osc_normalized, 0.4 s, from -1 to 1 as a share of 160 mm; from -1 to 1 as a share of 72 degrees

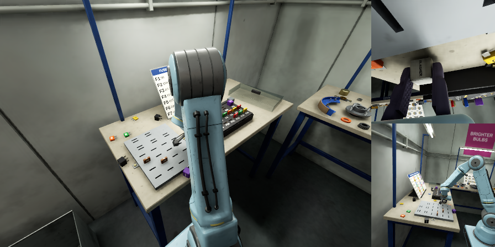R 400 -262 19, -4 -44 -90, 100 -7 0, 26. Base. Head -38 38. Camera 8 131 562, 61 -49 -62, -62 -78 0

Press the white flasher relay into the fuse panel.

[0.020, -0.065, 0.260, -0.021, 0.060, 0.098, 1.00, 0.000, 0.000, 0.000, 0.000, 0.000]
